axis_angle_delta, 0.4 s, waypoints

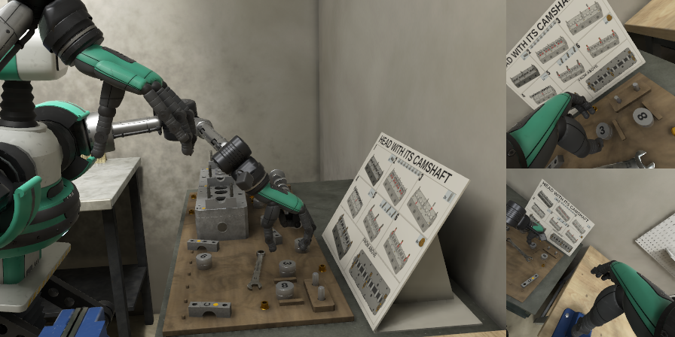R 351 -318 1214, 0 0 -100, 100 1 0, 96, tips 15 -12 123, 21 106 124, 4 106 125, -13 107 122, -28 104 102. L 573 -32 931, 0 0 -100, -100 -1 0, 47, tips 16 -16 125, 24 -78 125, 6 -78 125, -9 -40 66, -21 -39 60. Base. Camera 465 -941 1341, 5 97 -26, 100 -6 -5

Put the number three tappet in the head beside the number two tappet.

right position: 0.0 0.0 0.0
left position: -0.2 0.1 -4.2; gripper: 4.7; thumb: 0.0 0.0 0.0; ring: 0.0 0.0 0.0; little: 0.0 0.0 0.0
base: 0.0 0.0 0.0
